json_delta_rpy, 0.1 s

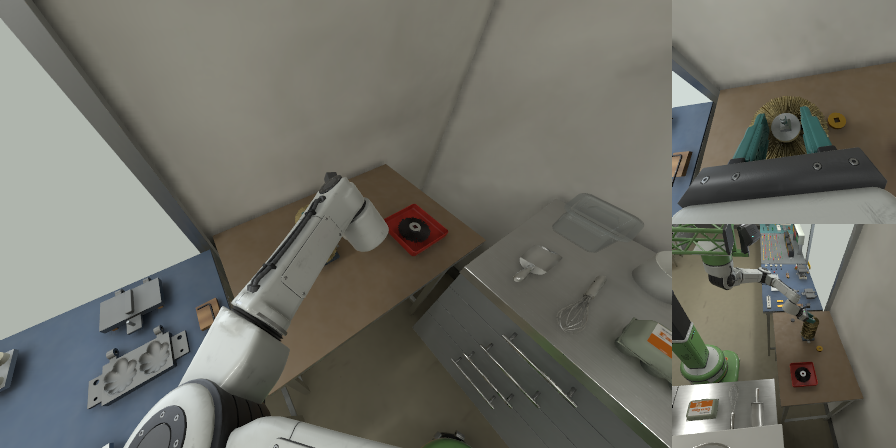R 890 -9 205, 82 5 -57, 6 -100 0, 46. Base. Head -31 50. Camera 508 155 648, 55 -33 -77, -52 -86 0

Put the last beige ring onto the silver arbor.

{"arm": {"grip": 0.61}}
